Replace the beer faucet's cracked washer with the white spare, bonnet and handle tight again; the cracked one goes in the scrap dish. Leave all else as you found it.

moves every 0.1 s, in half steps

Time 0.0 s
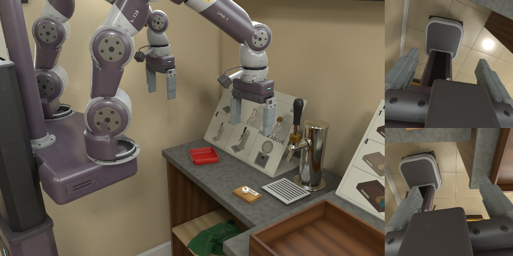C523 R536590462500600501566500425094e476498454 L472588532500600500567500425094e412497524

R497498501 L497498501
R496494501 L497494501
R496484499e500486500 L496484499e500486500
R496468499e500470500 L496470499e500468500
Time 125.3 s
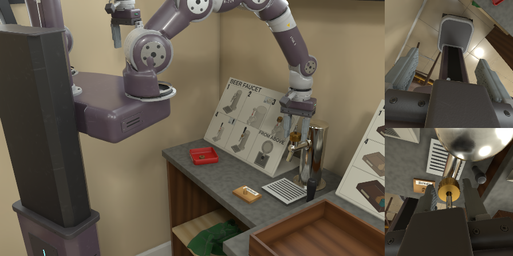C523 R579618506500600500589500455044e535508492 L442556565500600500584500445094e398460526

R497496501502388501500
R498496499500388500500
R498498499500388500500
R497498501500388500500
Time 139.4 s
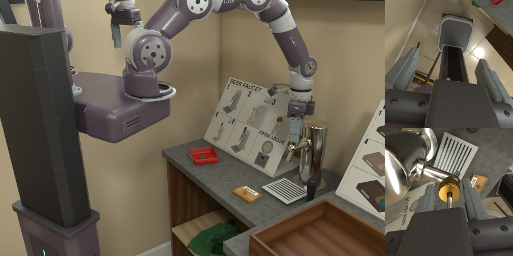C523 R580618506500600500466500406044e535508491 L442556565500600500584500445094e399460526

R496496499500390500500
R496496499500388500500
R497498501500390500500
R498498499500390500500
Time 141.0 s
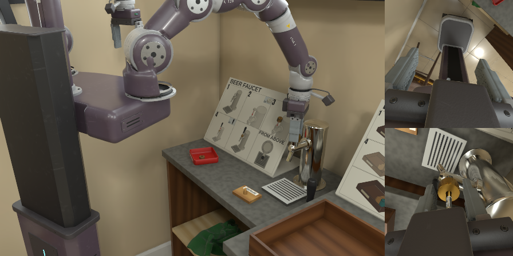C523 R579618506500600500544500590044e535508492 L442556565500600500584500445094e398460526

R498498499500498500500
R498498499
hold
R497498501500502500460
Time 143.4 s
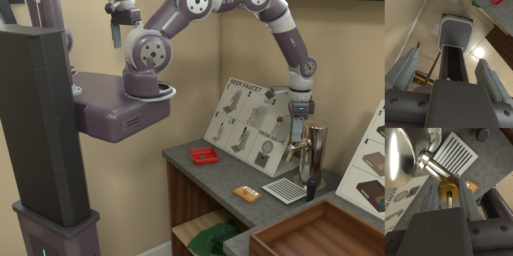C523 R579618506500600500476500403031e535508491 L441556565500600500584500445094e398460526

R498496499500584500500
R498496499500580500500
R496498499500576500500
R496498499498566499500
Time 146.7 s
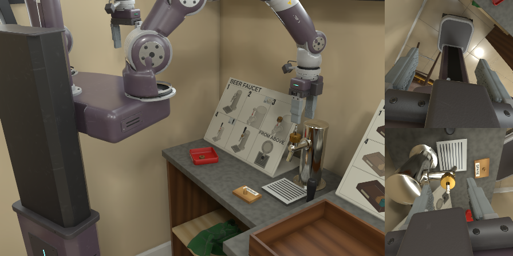C523 R582600499499600500424500435056e531497486 L442556565500600500584500445094e399460526

R514490457500430500500
R513492458500428500500
R512494460500426500500
R512500463500426500500
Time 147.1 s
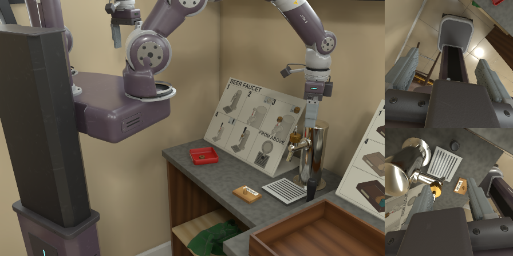C523 R585599490500600500467500406056e533497481 L442556565500600500584500445094e399460526

R511506464500428500500
R511516469500426500500
R509522472500426500500
R506528480500426500500
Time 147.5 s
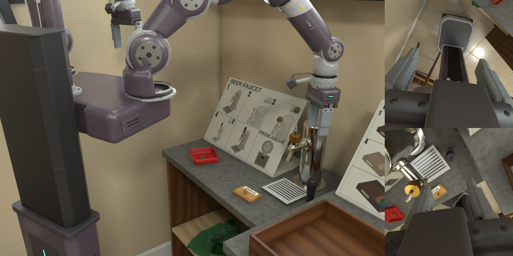C523 R588603484499600500519500402056e535500478 L442556565500600500584500445094e399460526

R502532487500428500500
R500536493501426498500
R498536496501428498500
R497538498500426500500
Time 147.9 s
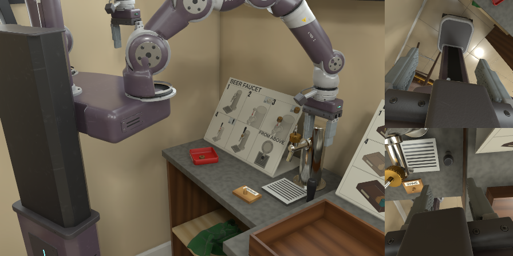C523 R589611483499600500566501425056e538505477 L442556565500600500584500445094e399460526

R496538499500426500500
R497538501501428498500
R497540501501428498500
R497542501500428500500
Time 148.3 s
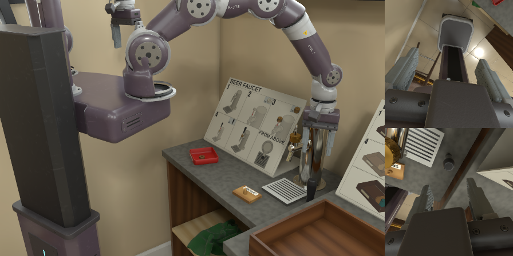C523 R589620483499600500595501469056e541511478 L442556565500600500584500445094e399460526

R497542501500428500500
R496544499501430498500
R497546498501432498500
R497548498501438498500
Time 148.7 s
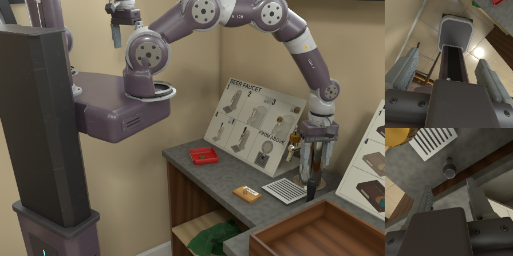C523 R588630483499600500598501519056e543519478 L442556565500600500584500445094e398460526

R498544499501446498500
R497536501500458500500
R497526501498472499500
R497516501499486497500
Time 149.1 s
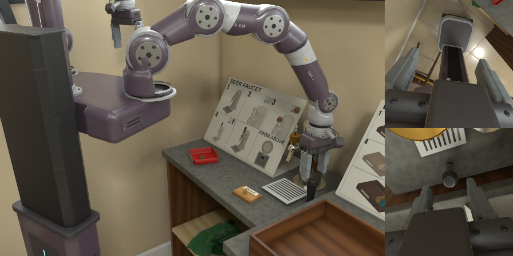C523 R588638483499600500589501545056e545526478 L442556565500600500584500445094e398460526

R498508499
R498502499
R498498499500500500500
hold
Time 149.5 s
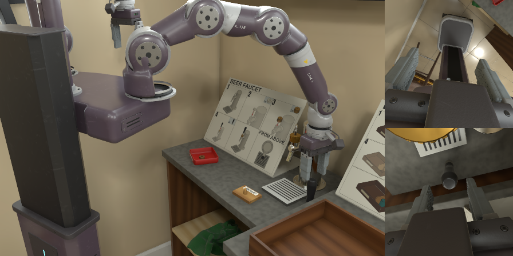C523 R588639483500600500589500546056e545527478 L442556565500600500584500445094e398460526

hold
R497508501
R497518501
R496534499
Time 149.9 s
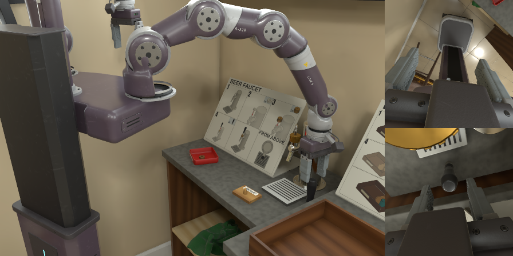C523 R588642483500600500589500546056e545529478 L442556565500600500584500445094e399460526

R497544501
R497548501
R497544501
R498532499
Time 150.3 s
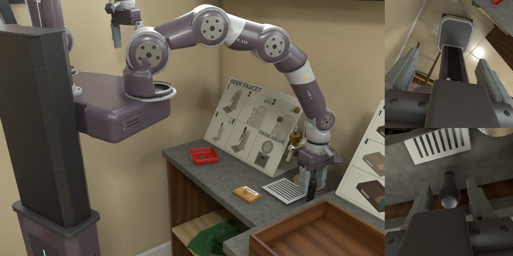C523 R588652483499600500589501546056e546538479 L442556565500600500584500445094e398460526

R498518499
R498508499
R497504501
hold
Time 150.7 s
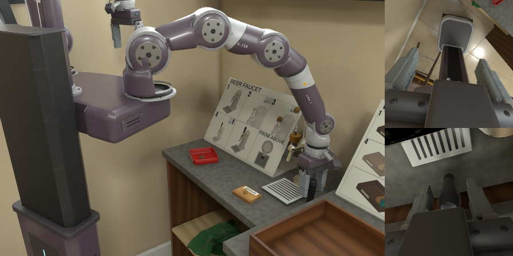C523 R588654483500600500589500546056e546541479 L442556565500600500584500445094e398460526

hold
hold
R497496498500500500460
R497496498500500500460
R498498499500500500460
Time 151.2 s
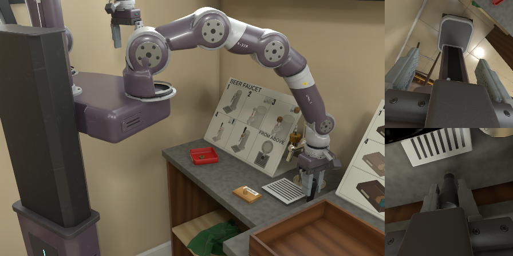C523 R588654483500600500589500546030e546541479 L442556565500600500584500445094e398460526

R497498501500500500490
R497498501500500500490
R497498501501500498490
hold
hold
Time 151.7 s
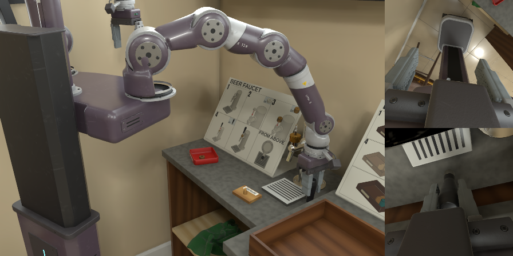C523 R588654483500600500589500546030e546541479 L442556565500600500584500445094e399460526

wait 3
R498488499
R498472499
R498450499500502500500
R497432501
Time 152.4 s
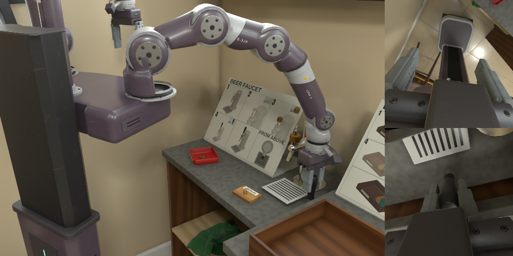C523 R589649483501600500589499545030e546536479 L442556565500600500584500445094e398460526

R497410501499504502500
R497396501499506502500
R498386499500506500500
R496388499502506501500
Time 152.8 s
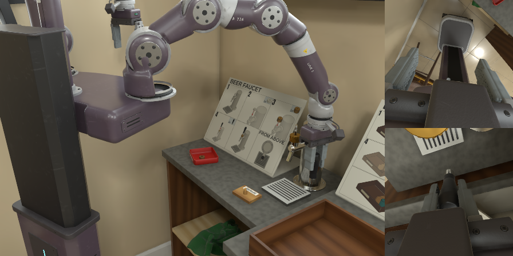C523 R588629483501600500591499542030e543519478 L442556565500600500584500445094e399460526

R495386504501506503500
R491388513499508502500
R486394532499508502500
R478402548500506500500
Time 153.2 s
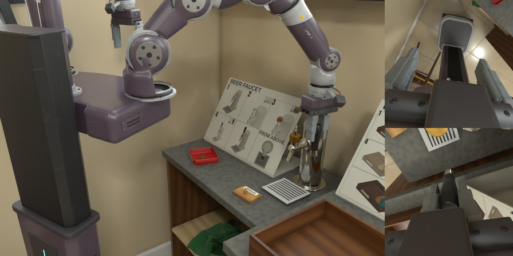C523 R587606486500600500593500537030e536502479 L442556565500600500584500445094e399460526

R471416562500506500500
R468428570
R471442567501504503500
R477458554501504503500
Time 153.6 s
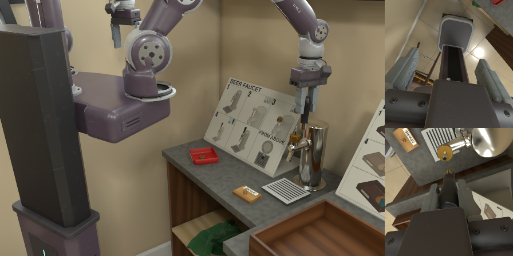C523 R582591500500600500594500534030e528492485 L441556565500600500584500445094e399460526

R482484538
R487506523
R492512512
R496508502
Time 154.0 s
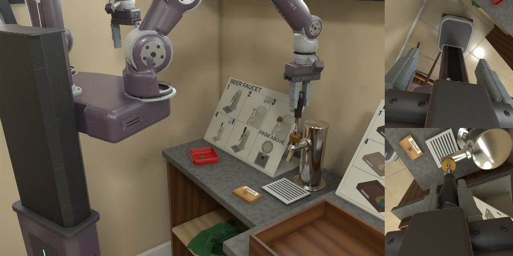C523 R580591506499600500594501533030e527492488 L442556565500600500584500445094e399460526

hold
R497500498
hold
hold
R497498501
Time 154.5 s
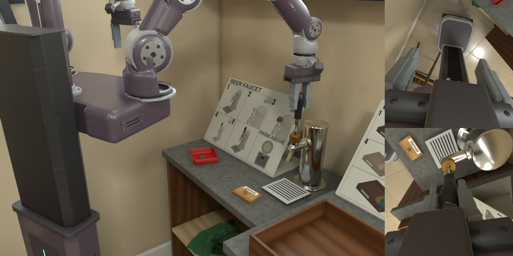C523 R580592506499600500594501533030e527492488 L442556565500600500584500445094e399460526

R497502501
R496506499
R496508499
R497508498
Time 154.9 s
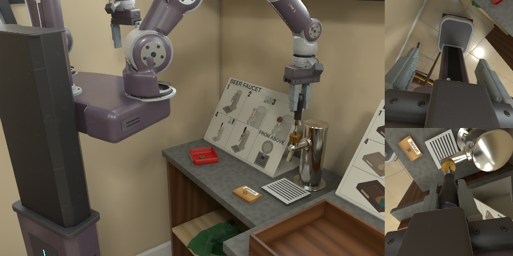C523 R579593506500600500594500533030e527493489 L441556565500600500584500445094e399460526

R498498499
hold
R498496499
hold
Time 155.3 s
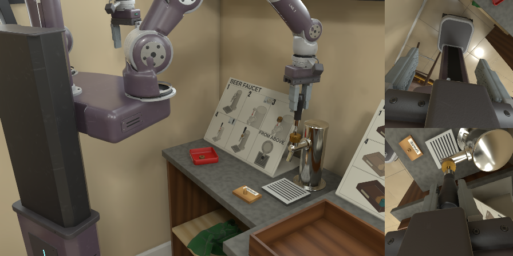C523 R580593506499600500594501533030e528493489 L442556565500600500584500445094e399460526

hold
hold
hold
R497500501
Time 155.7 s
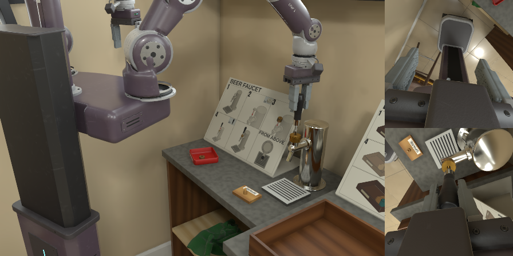C523 R579593506499600500594501533030e527493488 L442556565500600500584500445094e399460526

R497504501
R496506499
R496508499
R496506499
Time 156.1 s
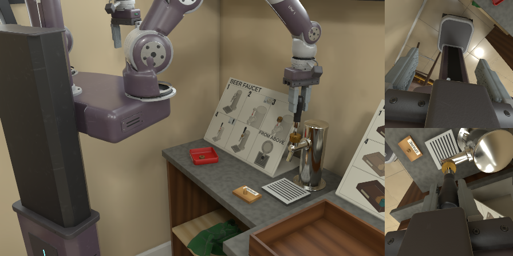C523 R579595506499600500594501533030e528493489 L442556565500600500584500445094e399460526

R498506499
R498506499
R497506498
R498496499
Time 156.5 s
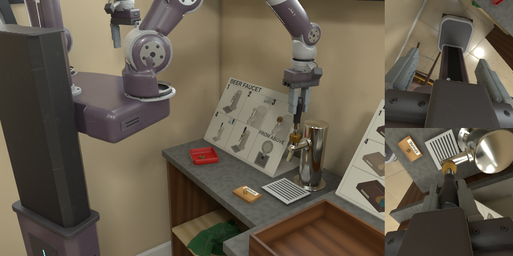C523 R579596506499600500594501533030e528494489 L441556565500600500584500445094e399460526

hold
hold
hold
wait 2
R497498501501546498500
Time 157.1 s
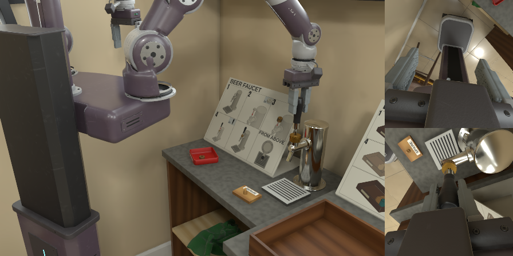C523 R579596506499600500594501533030e528494489 L442556565500600500584500445094e399460526

R497498501499590497500
R498500499499610497500
R498500499499612497500
R498500499499612497500
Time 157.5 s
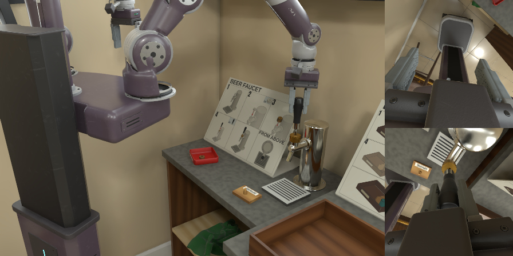C523 R579596506499600500593501463030e528494489 L441556565500600500584500445094e399460526

R498500499499610497500
R498500499499610497500
R498500499498610499500
R498500499498612499500
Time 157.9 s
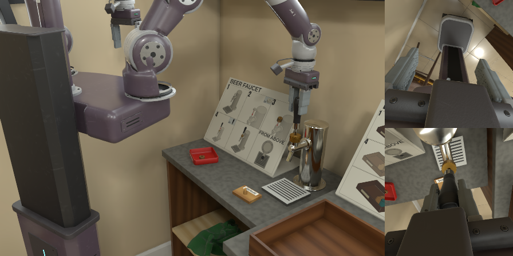C523 R579596506499600501538501408030e528494489 L441556565500600500584500445094e399460526

R498500499498612499500
R498500499498610499500
R498500499498610499500
R498500499497610501500
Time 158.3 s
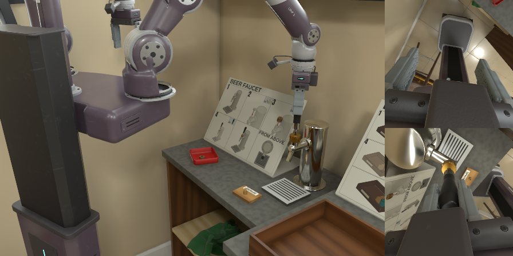C523 R579596506500600501460501408030e528494489 L441556565500600500584500445094e399460526

R498500499497612501500
R498500499497612501500
R498500499497612501500
R498500499499612502500
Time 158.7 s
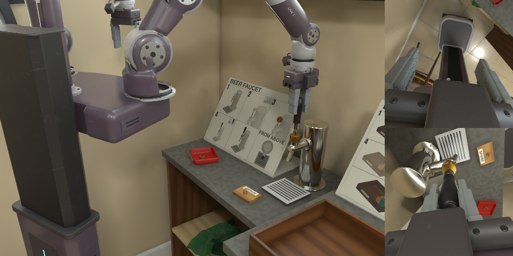C523 R579596506501600501406501466030e528494489 L441556565500600500584500445094e399460526

R498500499499610502500
R498500499500612500500
R498500499500610500500
R498500499500610500500
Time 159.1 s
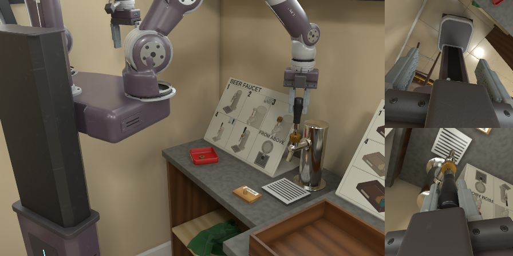C523 R579596506500600500410500543030e528494489 L441556565500600500584500445094e399460526

R498500499500604500500
R498500499500568500500
R498500499500528500500
hold
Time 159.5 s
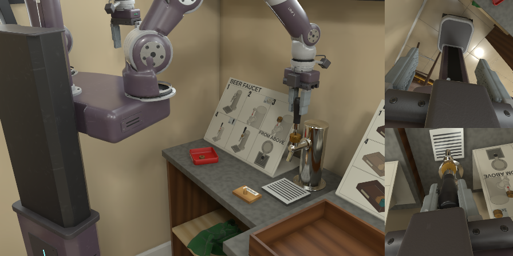C523 R579596506500600500442500581030e528494489 L441556565500600500584500445094e399460526

hold
R498500499500498500512
hold
hold
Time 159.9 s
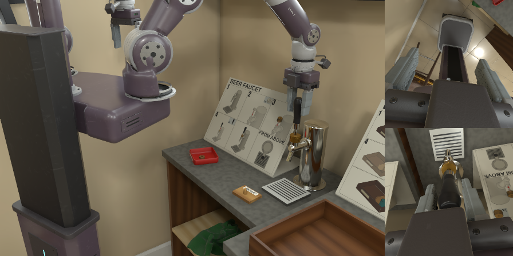C523 R579596506500600500442500581042e528494489 L442556565500600500584500445094e399460526

R496498499500500500500
R496496499500492500500
R496496499500454500500
R497496501500414500500
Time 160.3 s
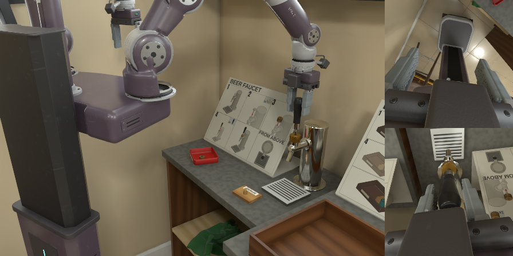C523 R579596506500600500432500573042e528494489 L442556565500600500584500445094e399460526

R497496501500392500500
R498496499500388500500
R498496499502388501500
R497496498502388501500
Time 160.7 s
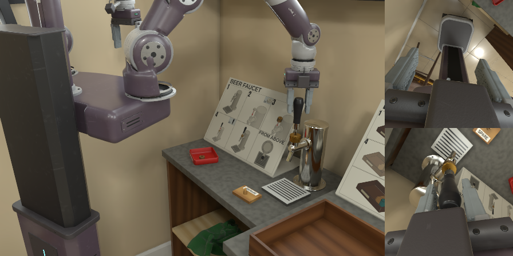C523 R579596506500600500400500503042e528494489 L442556565500600500584500445094e399460526

R497498498500386500500
R496498499500388500500
R497498501500388500500
R497498501500386500500
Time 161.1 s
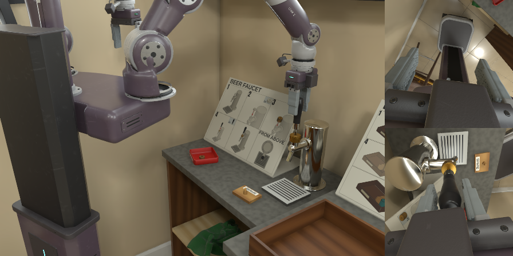C523 R579596506500600500429500429042e528494489 L442556565500600500584500445094e399460526

R497498498500386500500
R497496498500388500500
R497496498500388500500
R497498501499388502500
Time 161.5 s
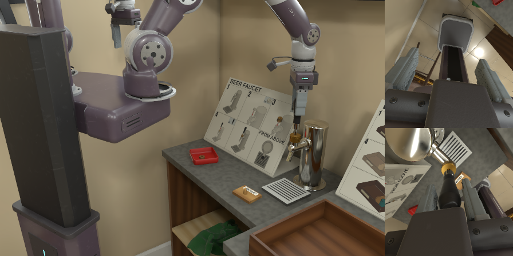C523 R579596506501600500502500400042e528494489 L442556565500600500584500445094e399460526

R497498501499386502500
R498498499500386500500
R497498498502388501500
R497496498500386500500
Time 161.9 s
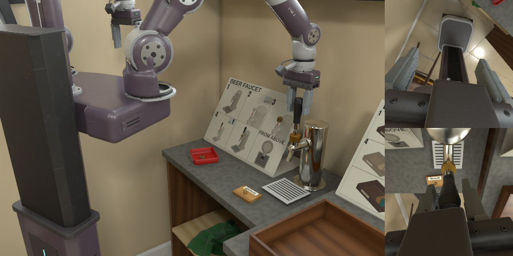C523 R579596506500600500575500433042e528494489 L442556565500600500584500445094e399460526

R496496499500388500500
R496498499500388500500
R497498501500386500500
R498498499500388500500
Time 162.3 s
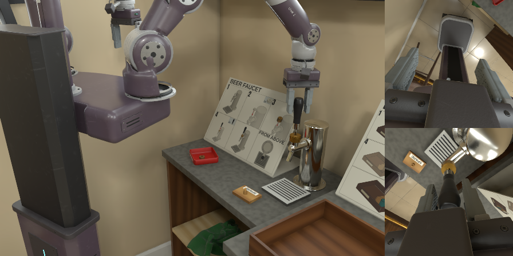C523 R579596506500600500600500509042e528494489 L442556565500600500584500445094e399460526

R498498499500390500500
R497498498500386500500
R496496499500388500500
R496496499500388500500
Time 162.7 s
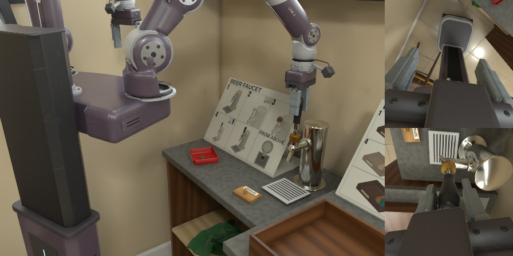C523 R579596506500600500562500578042e528494489 L442556565500600500584500445094e399460526

R498496499500388500500
R498498499500394500500
R498498499500434500500
R496498499500474500500
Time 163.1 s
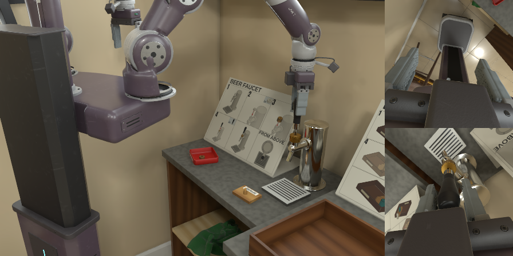C523 R579596506500600500498500600042e528494489 L442556565500600500584500445094e399460526

hold
hold
R498498499500502500460
R498498499500500500460
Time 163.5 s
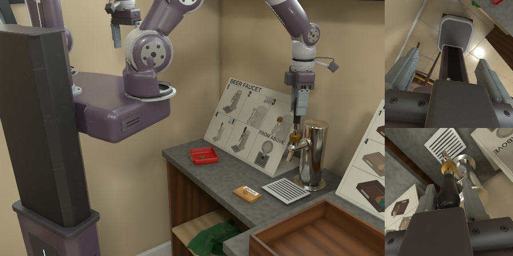C523 R579596506500600500496500600033e528494489 L442556565500600500584500445094e399460526

R497498498500500500467
hold
R497498501501508498500
R497498501501546498500
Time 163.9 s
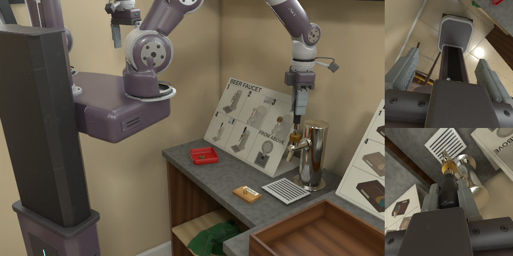C523 R579596506500600500498500600030e528494489 L442556565500600500584500445094e399460526

R497496501500586500500
R497498501500608500500
R497498501501610498500
R497498501501612498500
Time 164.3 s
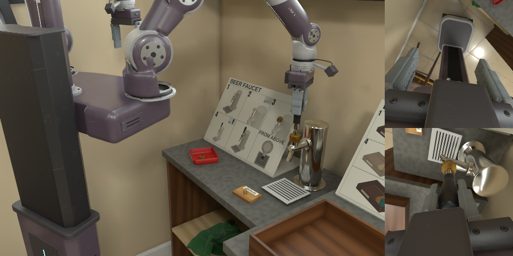C523 R579596506500600500562500578030e528494489 L442556565500600500584500445094e399460526

R497498501501614498500
R497498501501612498500
R497498501501612498500
R499498502499614497500
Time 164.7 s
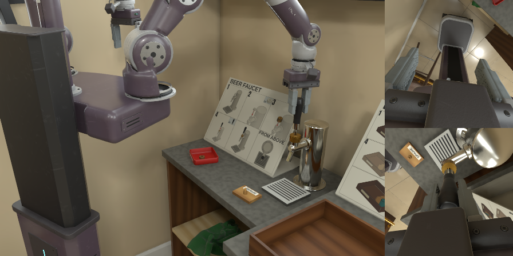C523 R579596505500600500600500509030e528494489 L442556565500600500584500445094e399460526

R499498502498614499500
R500498500499610497500
R500496500499612497500
R500496500499612497500
